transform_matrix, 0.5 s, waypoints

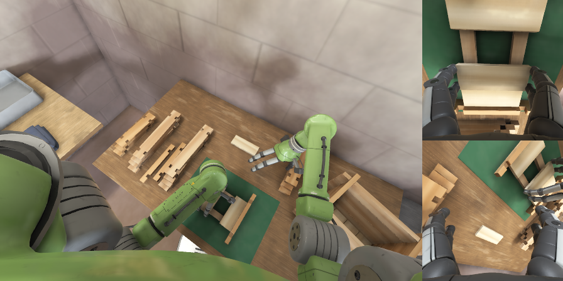R 433 -144 137, -14 32 -94, -37 86 35, 126, tips 18 -82 142, 18 82 142, -18 82 142, -18 -82 142. L 287 53 33, -1 0 -100, -93 37 1, 126, tips 18 73 147, 18 -70 147, -18 -70 147, -18 72 146. Base. Head 13 60. Camera 97 15 841, 48 11 -87, 22 -97 0
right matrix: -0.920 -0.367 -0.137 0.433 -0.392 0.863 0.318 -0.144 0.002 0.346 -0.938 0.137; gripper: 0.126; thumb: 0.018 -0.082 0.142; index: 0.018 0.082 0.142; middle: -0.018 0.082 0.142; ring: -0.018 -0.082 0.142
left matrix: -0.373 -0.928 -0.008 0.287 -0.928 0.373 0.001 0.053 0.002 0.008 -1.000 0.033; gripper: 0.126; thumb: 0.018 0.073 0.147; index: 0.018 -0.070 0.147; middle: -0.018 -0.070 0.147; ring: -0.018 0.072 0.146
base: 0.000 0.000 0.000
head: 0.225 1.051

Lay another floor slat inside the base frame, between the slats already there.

right matrix: -0.918 -0.373 -0.138 0.433 -0.398 0.864 0.309 -0.143 0.004 0.339 -0.941 0.137; thumb: 0.018 -0.082 0.143; ring: -0.018 -0.082 0.143
left matrix: -0.382 -0.924 -0.006 0.289 -0.924 0.382 0.000 0.055 0.002 0.006 -1.000 0.026; gripper: 0.112; thumb: 0.018 0.060 0.151; index: 0.018 -0.049 0.151; middle: -0.018 -0.049 0.151; ring: -0.018 0.048 0.151
head: 0.216 1.048
